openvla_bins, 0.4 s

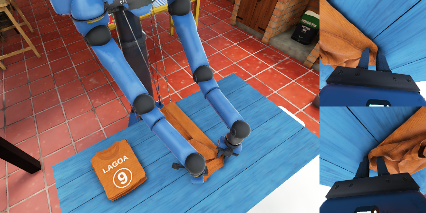R 178 326 848, 22 52 82, 2 -85 53, 25. L 308 246 897, -8 68 73, 92 33 -20, 23. Base. Camera 1676, -7 -61 -79

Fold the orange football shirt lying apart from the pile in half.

128 125 130 127 128 128 47 125 127 129 127 129 128 46 128 128 128
